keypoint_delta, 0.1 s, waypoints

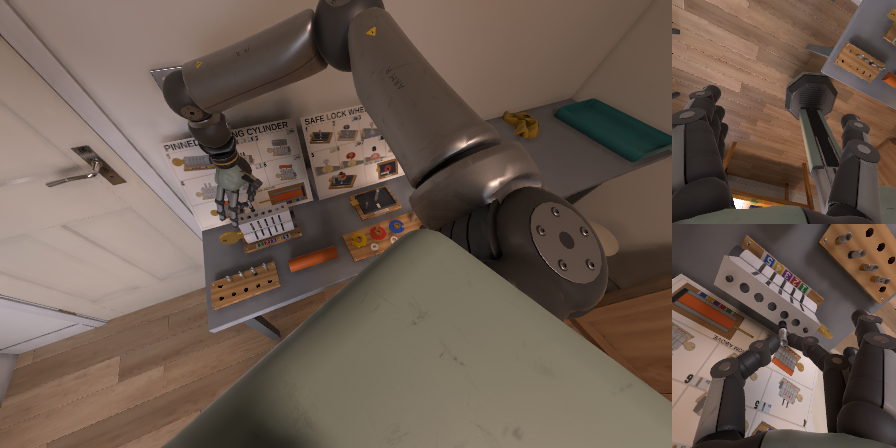R -257 501 422, 0 100 1, -48 1 -88, 5, tips 0 -13 144, 23 78 145, 0 10 146, -23 78 145. L -505 258 15, 0 100 0, 75 0 66, 126, tips 0 76 145, 23 -74 147, 0 -74 147, -23 -74 147. Base. Head -41 56. Camera 688, 0 83 56, 100 0 0

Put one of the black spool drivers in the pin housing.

R505508496498501496503501505t500509496i500500500m500484493r500500500 L500500500500500500500500500 B500500500 E501498
